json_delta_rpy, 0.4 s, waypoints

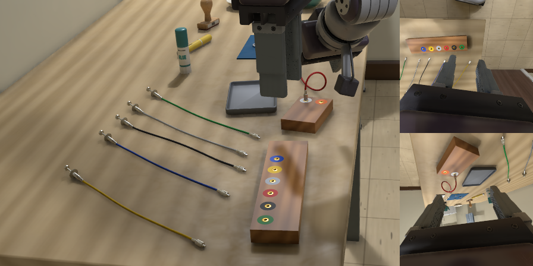R 481 -278 110, 52 -53 -67, 74 67 5, 88. L 414 39 223, 0 0 -100, 0 100 0, 40. Camera 189 667 489, 42 -79 -44, -90 -42 -10

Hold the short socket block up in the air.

{"right": {"position": {"x": 8.8, "y": 17.4, "z": -17.7}, "rotation": {"roll": 5.6, "pitch": 4.3, "yaw": -28.7}}, "left": {"position": {"x": -0.1, "y": 0.3, "z": -0.1}, "rotation": {"roll": -0.1, "pitch": 0.0, "yaw": 0.0}}}
